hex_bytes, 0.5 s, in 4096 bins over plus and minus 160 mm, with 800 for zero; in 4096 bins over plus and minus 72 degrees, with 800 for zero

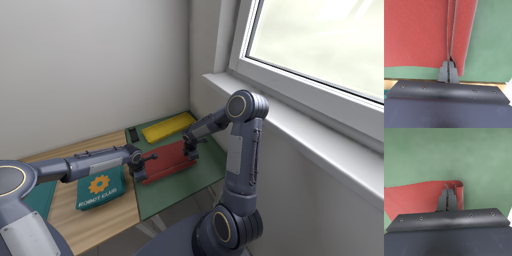R -6 672 436, 0 100 0, 42 0 -91, 2. L -256 672 320, 0 100 0, 42 0 -91, 2. Base. Camera 692, 0 68 73, 100 0 0

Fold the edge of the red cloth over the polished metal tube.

7FD8348238077FB801DA38018338298048057FADA1800800800
